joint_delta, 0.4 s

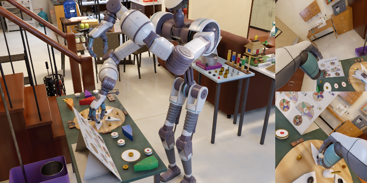R joints 51 46 -62 111 23 -70 60, 645 -165 852, 0 -2 -100, 100 3 0, 24, tips 22 36 153, 30 81 154, 5 80 155. L joints 100 26 -58 103 58 -108 62, 693 6 1371, -1 0 -100, -100 0 1, 50, tips 22 -23 153, 30 -93 155, 6 -93 154. Torso joints 547. Camera 1435 1262 1819, -56 -70 -43, -77 64 -3

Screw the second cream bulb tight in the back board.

R580562419442798748053499t500500500i500499500m500500500 L498500498499499501500501t500501501i500499500m500500501 T501
